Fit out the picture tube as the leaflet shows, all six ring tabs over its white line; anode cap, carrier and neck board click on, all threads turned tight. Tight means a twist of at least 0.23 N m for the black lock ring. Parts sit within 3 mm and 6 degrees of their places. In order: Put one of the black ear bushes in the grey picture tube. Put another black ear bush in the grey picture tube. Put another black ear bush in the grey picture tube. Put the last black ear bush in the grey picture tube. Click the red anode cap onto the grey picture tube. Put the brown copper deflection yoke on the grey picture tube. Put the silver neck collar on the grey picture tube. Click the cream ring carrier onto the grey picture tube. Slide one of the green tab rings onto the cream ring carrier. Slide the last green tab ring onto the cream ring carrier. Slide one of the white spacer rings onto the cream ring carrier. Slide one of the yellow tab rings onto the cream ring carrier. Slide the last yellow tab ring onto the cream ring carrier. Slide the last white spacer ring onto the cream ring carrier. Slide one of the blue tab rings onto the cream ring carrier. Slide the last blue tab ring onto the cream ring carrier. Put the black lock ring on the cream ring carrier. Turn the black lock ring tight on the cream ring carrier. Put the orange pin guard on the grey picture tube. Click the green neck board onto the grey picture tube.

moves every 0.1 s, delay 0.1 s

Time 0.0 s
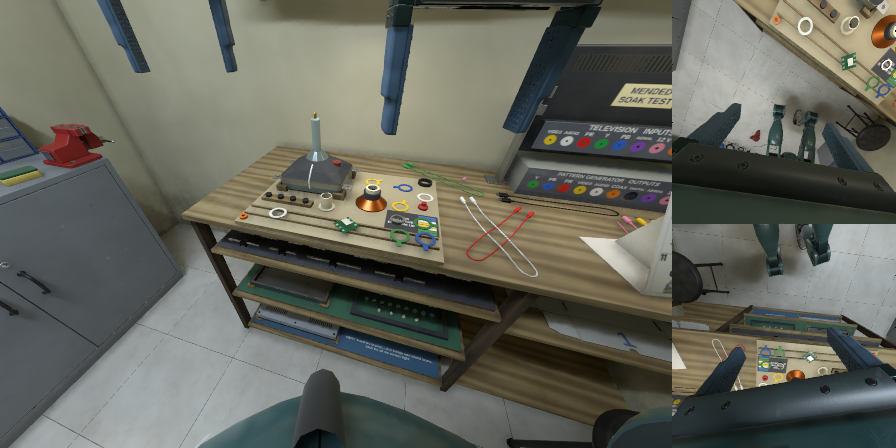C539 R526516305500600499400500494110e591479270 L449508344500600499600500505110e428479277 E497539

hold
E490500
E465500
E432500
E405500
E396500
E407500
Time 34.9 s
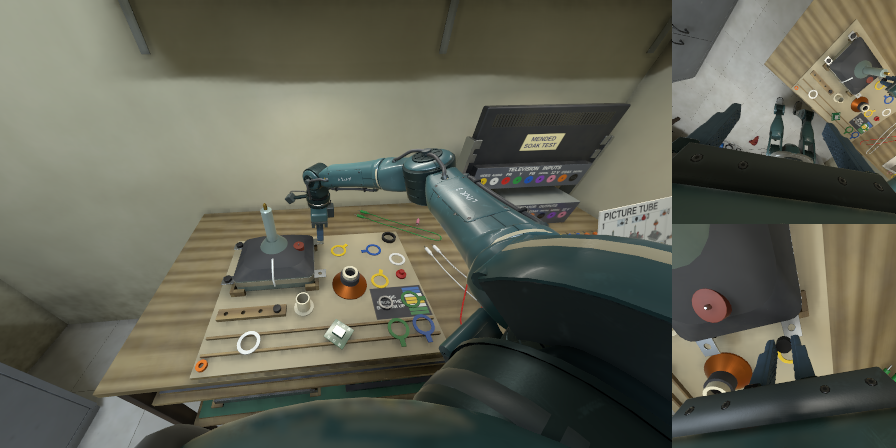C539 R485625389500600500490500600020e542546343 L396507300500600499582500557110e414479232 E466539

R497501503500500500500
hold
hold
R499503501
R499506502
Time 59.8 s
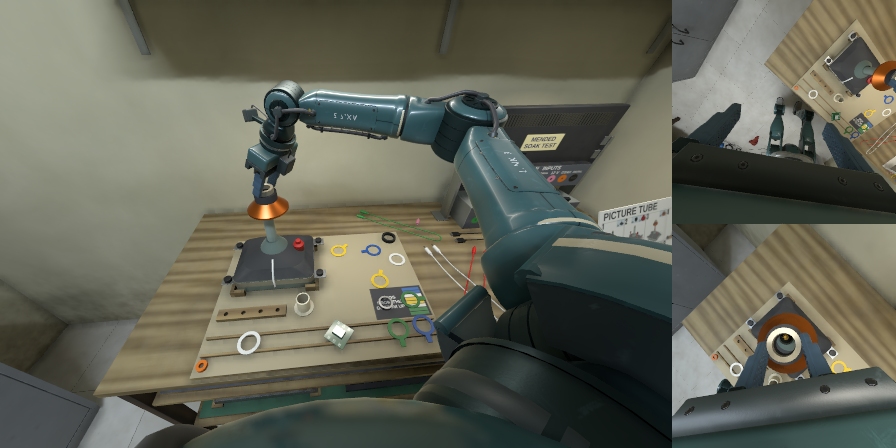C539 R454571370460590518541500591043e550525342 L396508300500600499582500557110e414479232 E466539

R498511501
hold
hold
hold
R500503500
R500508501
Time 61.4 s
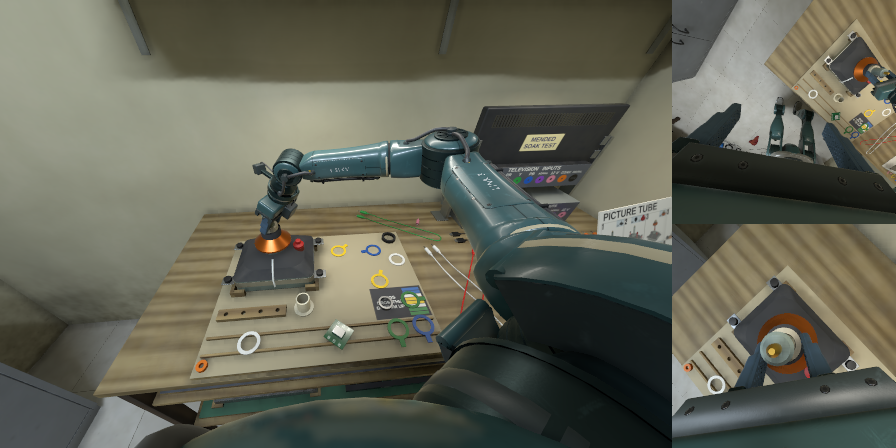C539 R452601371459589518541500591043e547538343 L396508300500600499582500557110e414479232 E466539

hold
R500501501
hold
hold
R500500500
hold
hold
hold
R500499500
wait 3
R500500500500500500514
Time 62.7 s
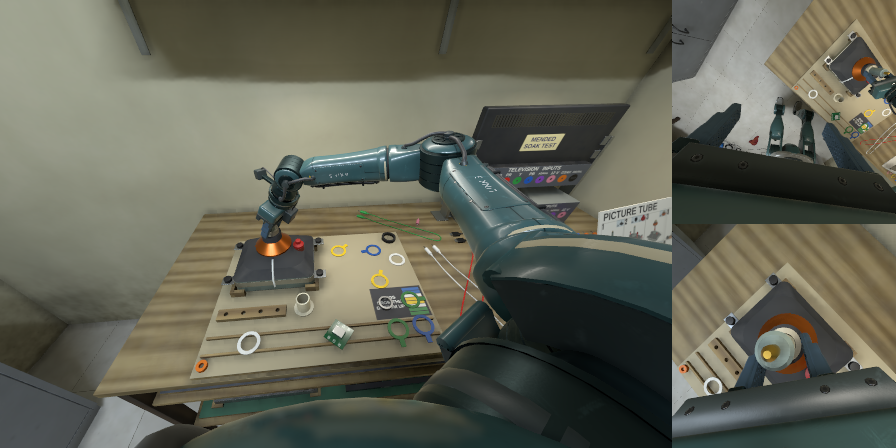C539 R452603371459589518541500591043e547539343 L396508300500600499582500557110e414479232 E466539

hold
hold
hold
R501499499
R505495498
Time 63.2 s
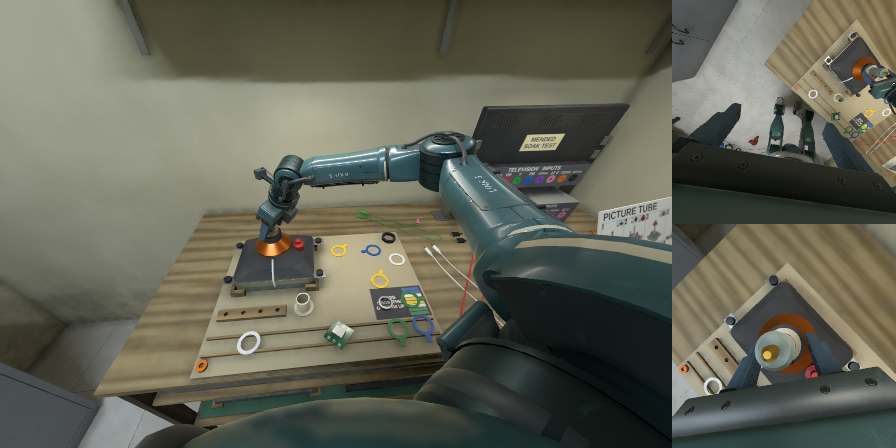C539 R452603371459589518541500591057e547539343 L396508300500600499582500557110e414479232 E466539

R512491496500500499500
R522493491499500497500
R533499486498500495500
R542507482497500493500
R547513480496500493496
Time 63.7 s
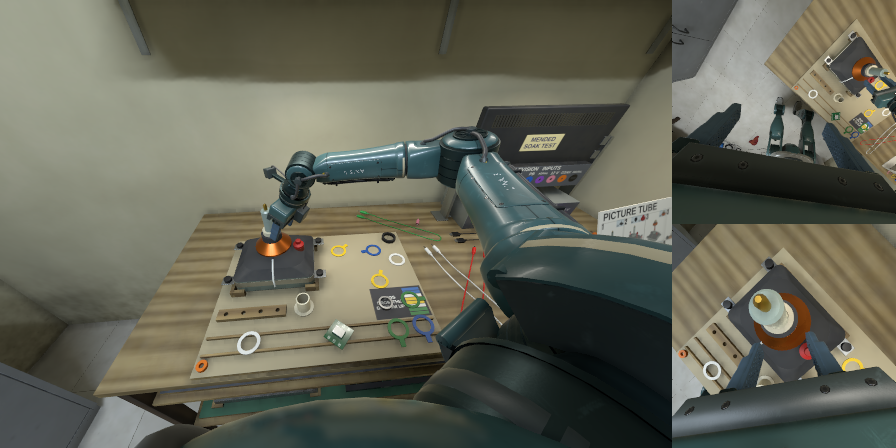C539 R463601366463591517541500591057e554537343 L396508300500600499582500557110e414479232 E466539

R549518480496500493500
R549521480497500492500
R548522479497500492500e531503489
R548522479496500492500e529503488
R548522480496500493500e531503485
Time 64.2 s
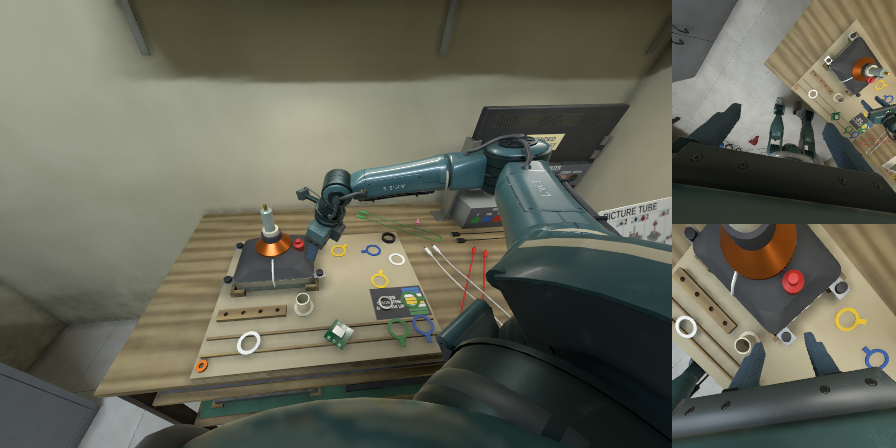C539 R489611356476596511541500591053e572539338 L396508300500600499582500557110e414479232 E466539

R548524481496500493500
R547524481497500492500
R547525480497500492500
R546525480496501492500
R546525481496501493500
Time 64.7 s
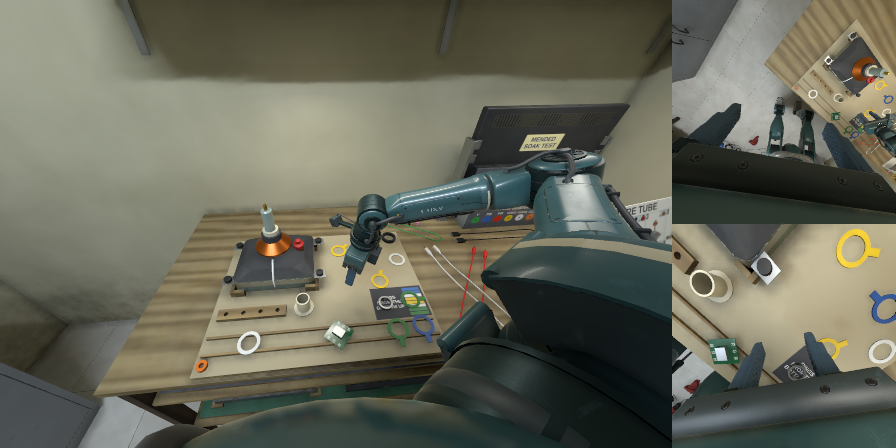C539 R513623345489599506541500591053e588542330 L396508300500600499582500557110e414479232 E466539

R543524483497500493500
R539522484497500494500
R529517488498500495500
R518512492499500496500
R508506496
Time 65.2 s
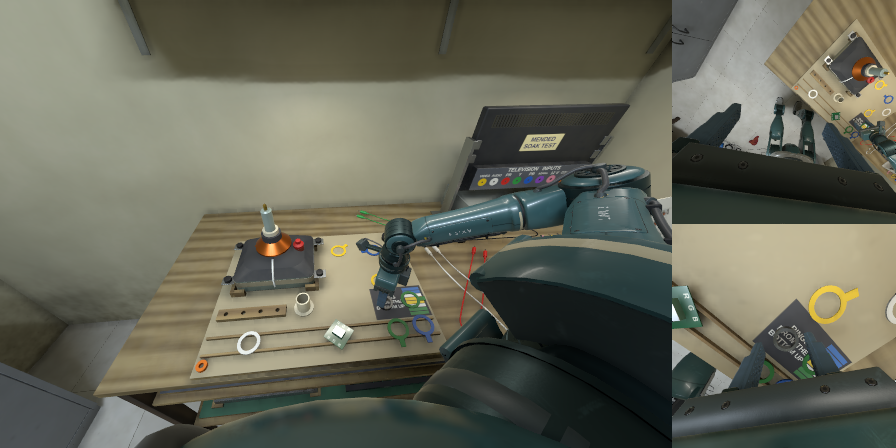C539 R532633338498600501542500591053e598544322 L396508300500600499582500557110e414479232 E466539

hold
hold
R499501501
R499505501499500500500
R500510501
R500514501
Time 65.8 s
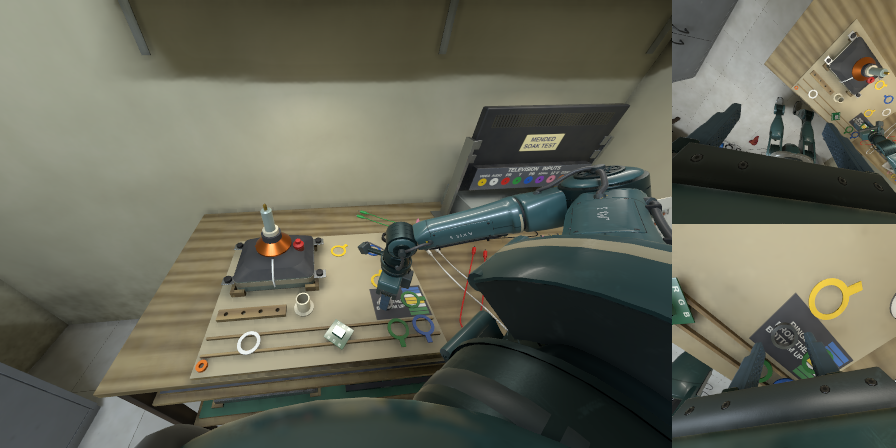C539 R534636337500600500541500591053e598544322 L396508300500600499582500557110e414479232 E466539

R500515501
R500511500
R500505500
R500502500
hold
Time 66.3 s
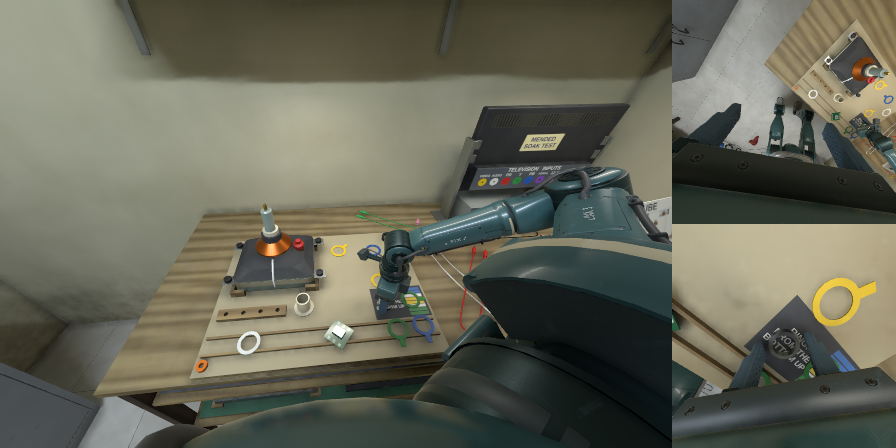C539 R534641337500600500542500591053e595546323 L396508300500600499582500557110e414479232 E466539

hold
R500500500500500500480
hold
hold
hold
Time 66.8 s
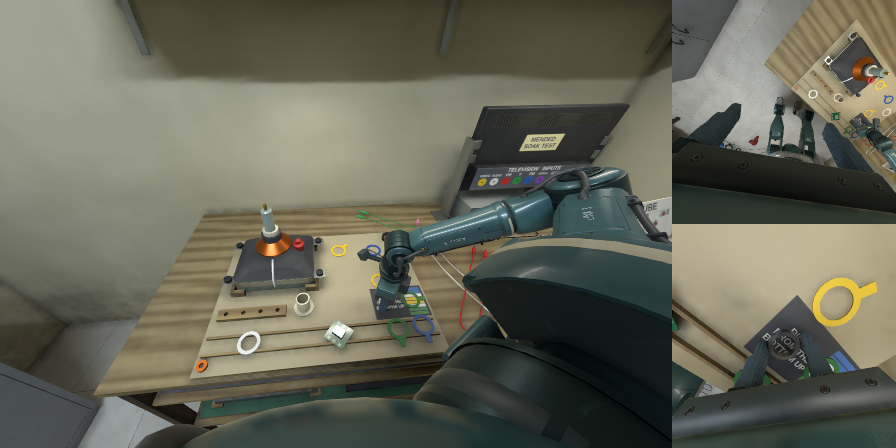C539 R534642337500600500542500591040e595546324 L396508300500600499582500557110e414479232 E466539

hold
hold
R498489501500500500493
R494478502500500500504
R485467506e499491503
R477461510
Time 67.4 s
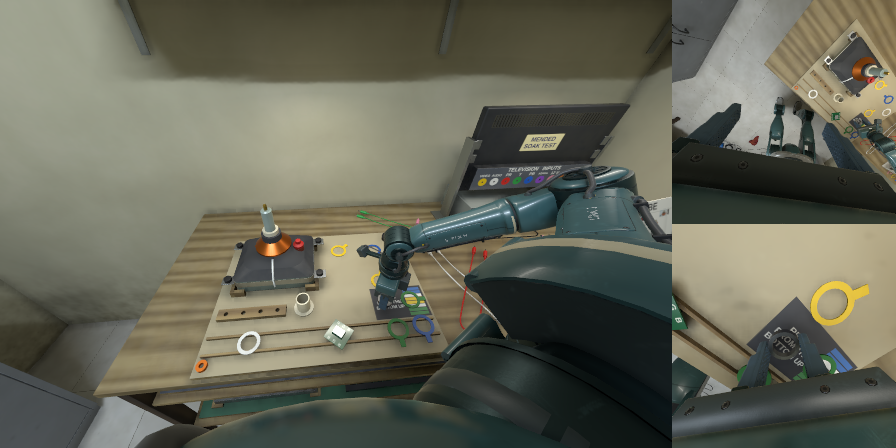C539 R533639338500600500541500591039e596545323 L396508300500600499582500557110e414479232 E466539

R470458513
R467458513
R464459515
R463460515
R462462516500500501500
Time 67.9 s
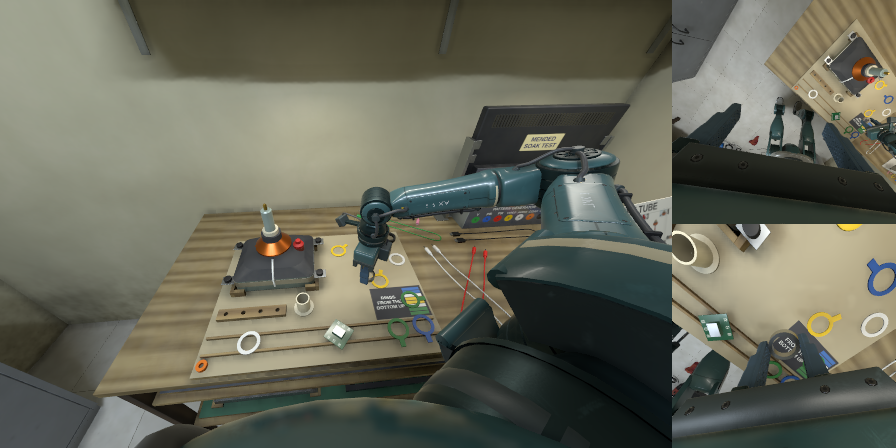C539 R518616344500600500541500591039e588540329 L396508300500600499582500557110e414479232 E466539

R461463516e468485517
R460464517e462484517
R458465517500500500500e461482515
R457468517
R457469518
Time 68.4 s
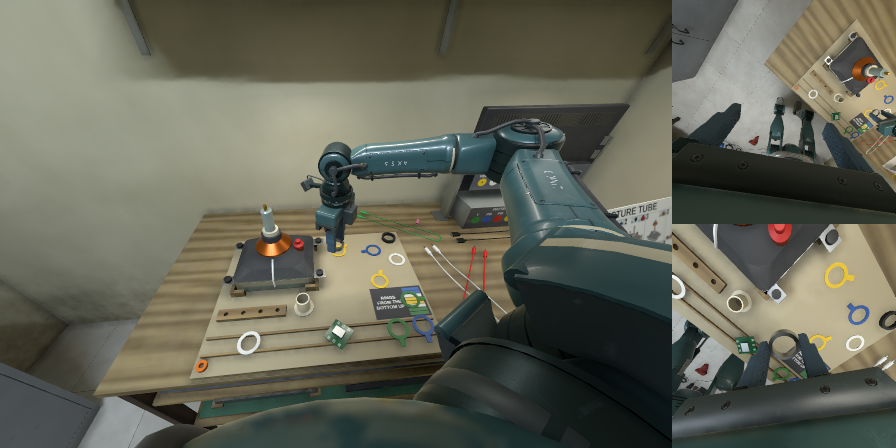C539 R497597353500600499541500591039e570532338 L396508300500600499582500557110e414479232 E466539

R456471519
R455472519
R454475519
R453478519
R453484519
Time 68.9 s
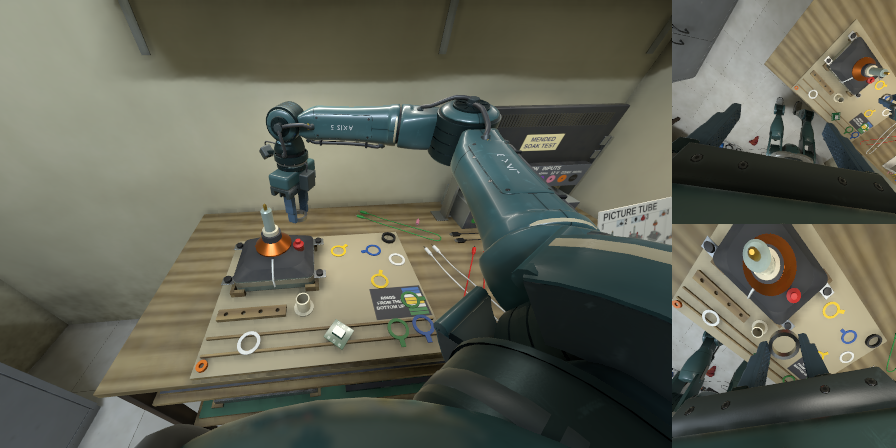C539 R474582362500600499541501591039e546526342 L396508300500600499582500557110e414479232 E466539

R455489519
R465499516
R476507511
R489514506
R496515503
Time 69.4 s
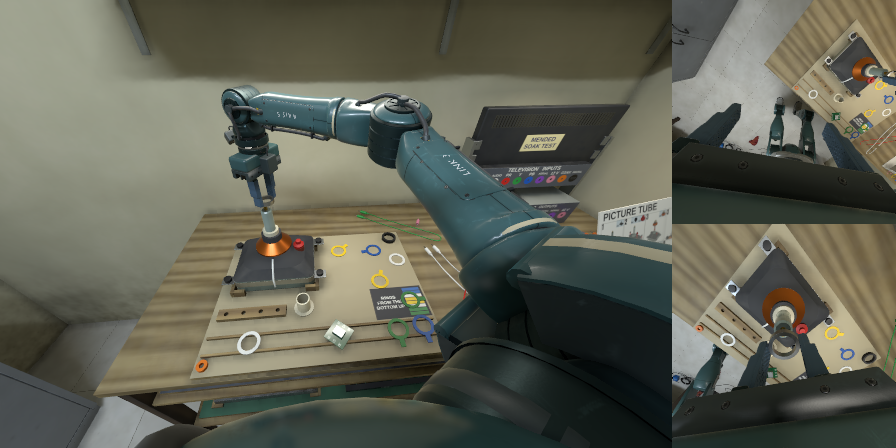C539 R454579370500600499541500591039e522526339 L396508300500600499582500557110e414479232 E466539

R500511501500500500500
hold
hold
hold
R501501500
R501504500
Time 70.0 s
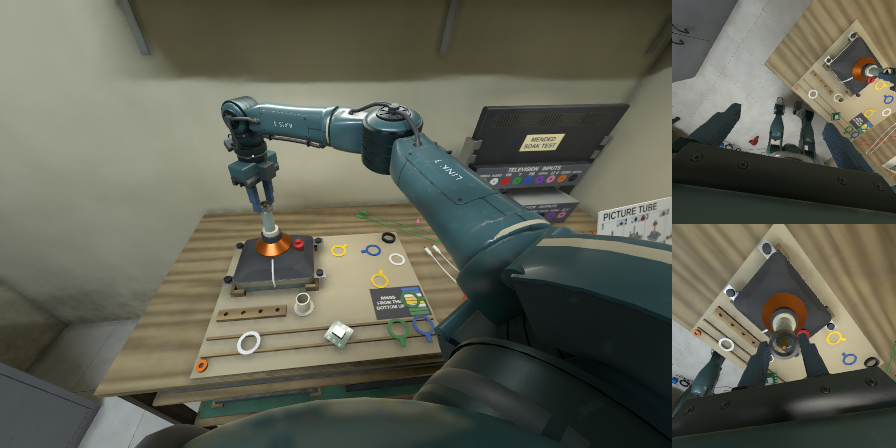C539 R452583371500600500541500591039e520528339 L396508300500600499582500557110e414479232 E466539

R500513500
R500522500
R500527500
R500527501
R500527500
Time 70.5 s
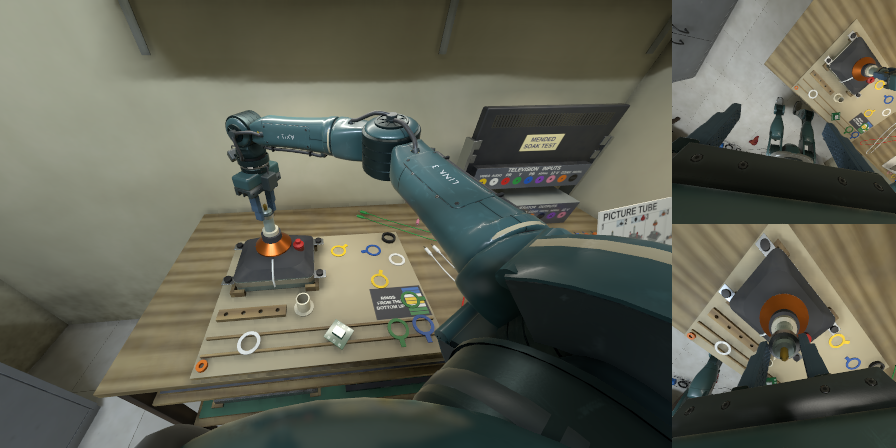C539 R452589371500600500541500591039e521532339 L396508300500600499582500557110e414479232 E466539

R500525500
R500518500
R500508500
R500502500
hold
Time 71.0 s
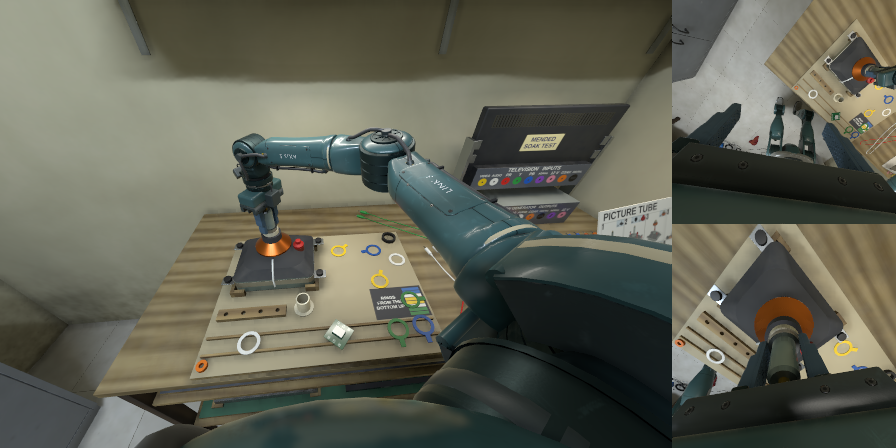C539 R452601371500600500541500591039e520537340 L396508300500600499582500557110e414479232 E466539

hold
R500501500500500500514
hold
hold
hold
